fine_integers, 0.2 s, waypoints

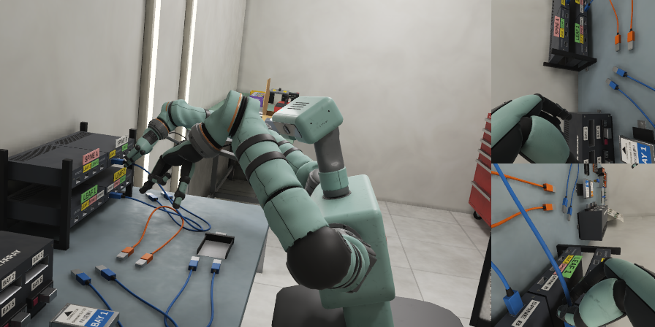R 689 -185 164, 64 -1 -77, 1 100 0, 0, tips 13 31 104, 14 45 105, 5 37 61. L 447 346 260, 28 41 -87, -82 57 0, 57, tips 13 8 104, 13 -87 105, 5 -37 63. Base. Camera 204 1256 561, 10 -97 -23, -98 -13 11
68939,-18473,16365,56,24501,-54,0,1319,3111,10369,1383,4458,10498,532,3686,6089,44734,34632,26024,-12319,23634,3301,5694,1257,784,10392,1289,-8666,10466,494,-3674,6268,0,0,0

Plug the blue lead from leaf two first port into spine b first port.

67722,-18589,18174,109,24507,-75,1554,1269,1643,10474,1280,6195,10608,533,3687,6100,44741,34622,26026,-12319,23635,3301,3767,1253,-643,10439,1289,-7412,10529,495,-3641,6280,18,-2,1
